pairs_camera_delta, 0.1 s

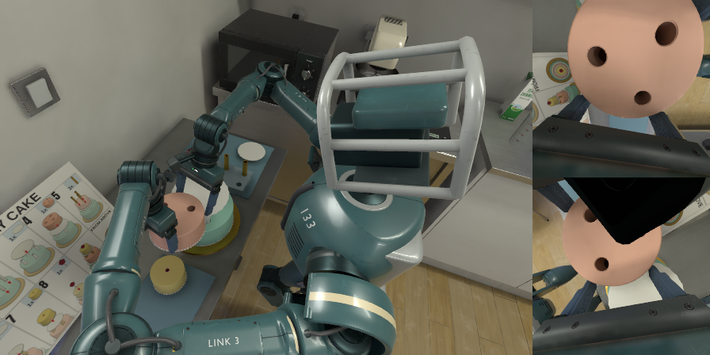R -192 63 762, -30 83 47, -84 -46 29, 91. L -262 142 688, -11 69 72, 84 45 -31, 91. Base. Camera 1642, 10 -68 -73

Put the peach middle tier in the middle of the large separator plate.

R: position x=+5 y=-31 z=+30 rotation rx=-0.6 ry=-3.5 rz=-3.0 grip=-2 | L: position x=+21 y=-33 z=+32 rotation rx=+1.9 ry=-2.6 rz=-3.1 grip=-1 | base forward=+0 left=+0 turn_left=+0.0
